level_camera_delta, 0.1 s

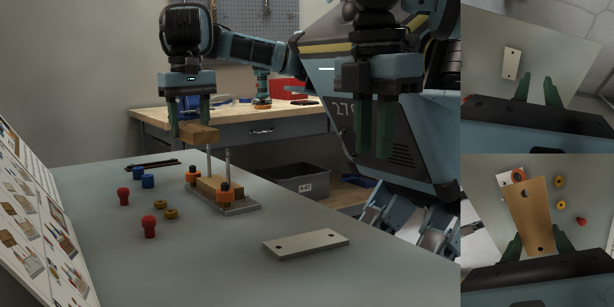R -90 137 877, 0 100 0, -89 0 -45, 55. L 189 122 562, 0 100 0, 45 0 -89, 27. Base. Camera 290, -1 21 98, 100 5 0

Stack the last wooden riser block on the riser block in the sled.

R507500504500500500490 L500500500
